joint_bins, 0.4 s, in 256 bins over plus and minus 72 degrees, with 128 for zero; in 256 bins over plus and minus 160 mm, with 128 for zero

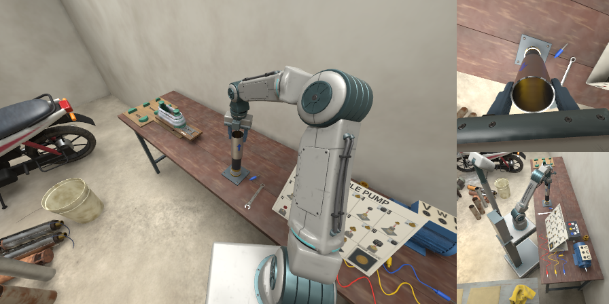R joints 11 34 39 91 -23 64 -132, 578 150 281, 0 0 -100, -24 -97 0, 58. Torso joints 602. Base. Camera 4 155 793, 68 4 -73, 6 -100 0

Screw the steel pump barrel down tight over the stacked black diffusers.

126 133 125 132 124 120 131 110 128 128 128 128
